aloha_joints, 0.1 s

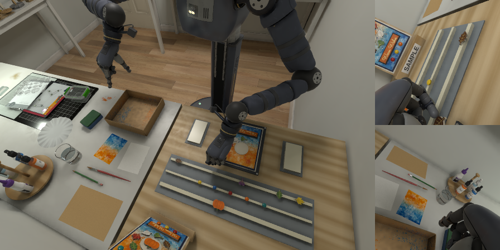R joints 78 53 -80 129 49 -86 75, 480 -167 242, 0 0 -100, 100 0 0, 65, tips 15 -8 124, 15 99 126, 6 44 74, -10 40 66, -21 39 59. L joints 0 44 -18 113 17 -60 15, 481 323 31, 9 24 -97, -97 24 -3, 5, tips 18 -32 107, 18 -60 108, 6 -44 65, -10 -42 57, -22 -41 52. Torso joints 717. Base. Camera 726 445 705, -39 -41 -83, -60 79 -11
[-0.008, 0.769, -0.311, 1.970, 0.305, -1.056, 0.265, 0.06, 0.018, -0.032, 0.107, 0.018, -0.060, 0.108, 0.006, -0.044, 0.065, -0.010, -0.042, 0.057, -0.022, -0.041, 0.052, 1.359, 0.923, -1.390, 2.259, 0.858, -1.493, 1.314, 0.67, 0.015, -0.008, 0.124, 0.015, 0.099, 0.126, 0.006, 0.044, 0.074, -0.010, 0.040, 0.066, -0.021, 0.039, 0.059, 0.717, 0.000, 0.000, 0.000]

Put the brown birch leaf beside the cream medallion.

[-0.072, 0.659, -0.233, 2.020, 0.075, -1.269, 0.506, 0.00, 0.018, -0.035, 0.105, 0.019, -0.056, 0.106, 0.006, -0.044, 0.065, -0.010, -0.043, 0.057, -0.021, -0.041, 0.052, 1.358, 0.923, -1.390, 2.258, 0.857, -1.493, 1.314, 0.67, 0.015, -0.008, 0.124, 0.015, 0.103, 0.124, 0.006, 0.044, 0.074, -0.010, 0.040, 0.065, -0.021, 0.039, 0.059, 0.717, 0.000, 0.000, 0.000]
